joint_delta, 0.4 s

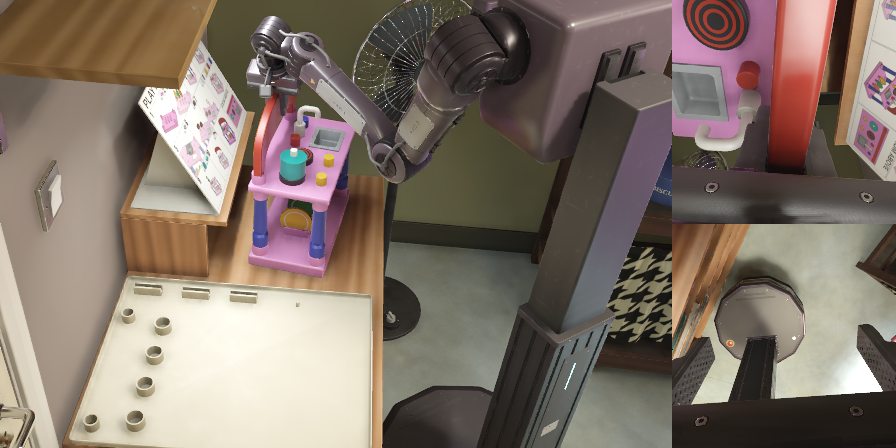R joints 121 44 -112 120 -79 18 164, 411 -170 1219, 0 0 -100, 0 -100 0, 110. L joints 22 -3 15 94 23 -107 101, 562 291 1091, 22 -21 -95, 69 72 0, 18. Torso joints 935. Base. Camera -754 1027 1995, 64 -45 -63, -53 -85 7

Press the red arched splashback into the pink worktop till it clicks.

R501501501503500500502500 L498500499504500498501512 B500500500
